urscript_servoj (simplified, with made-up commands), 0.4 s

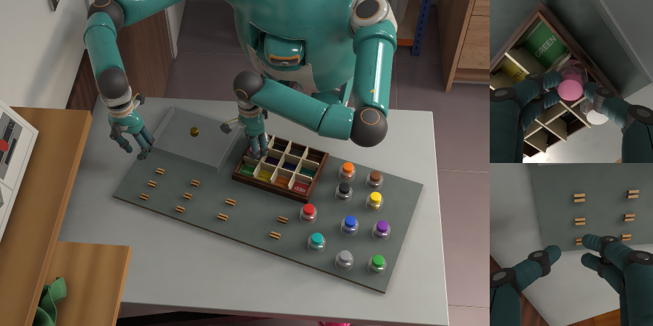R joints 104 55 -61 76 93 -98 -48, 596 -180 145, -1 8 -100, -5 100 8, 21, tips 0 -20 145, 12 19 146, -12 18 146. L joints 98 45 -65 116 -94 98 -40, 403 56 65, -1 5 -100, -66 -75 -3, 22, tips 0 21 145, 12 -18 146, -12 -18 147. Torso joints 406. Base. Camera 1479 630 1577, -53 -30 -79, -45 89 -3
right: servoj([1.8219, 0.9641, -1.0659, 1.3329, 1.6228, -1.7028, -0.8404])
right: rq_move(212)
right: set_thumb([0.000, -0.020, 0.145])
right: set_index([0.012, 0.019, 0.146])
right: set_middle([-0.012, 0.018, 0.146])
left: servoj([1.7114, 0.7883, -1.1355, 2.0282, -1.6377, 1.7174, -0.6942])
left: rq_move(211)
left: set_thumb([0.000, 0.021, 0.145])
left: set_index([0.012, -0.018, 0.146])
left: set_middle([-0.012, -0.018, 0.147])
set_torso([0.406])
set_base([0.000, 0.000, 0.0000])

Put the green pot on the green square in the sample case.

right: servoj([1.8220, 0.9645, -1.0657, 1.3338, 1.6229, -1.7028, -0.8399])
right: rq_move(211)
right: set_thumb([0.000, -0.021, 0.145])
right: set_middle([-0.012, 0.019, 0.146])
left: servoj([1.7335, 0.8035, -1.1126, 2.0323, -1.6017, 1.7365, -0.6961])
left: rq_move(167)
left: set_thumb([0.000, 0.029, 0.145])
left: set_index([0.012, -0.032, 0.146])
left: set_middle([-0.012, -0.031, 0.146])
